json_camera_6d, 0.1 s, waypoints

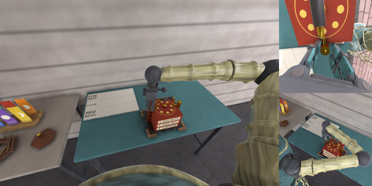R 69 82 673, 0 75 67, -16 66 -74, 36. Base. Head -10 41. Camera 694, 0 -75 -66
{"arm": {"position": [0.069, 0.082, 0.673], "rotation": [0.987, 0.105, -0.124, -0.163, 0.658, -0.735], "gripper": 0.036}, "base": [0.000, 0.000, 0.000], "head": [-0.174, 0.722]}

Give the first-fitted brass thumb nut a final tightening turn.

{"arm": {"position": [0.067, 0.056, 0.651], "rotation": [0.988, 0.098, -0.118, -0.153, 0.661, -0.734], "gripper": 0.036}, "base": [0.000, 0.000, -0.001], "head": [-0.171, 0.722]}
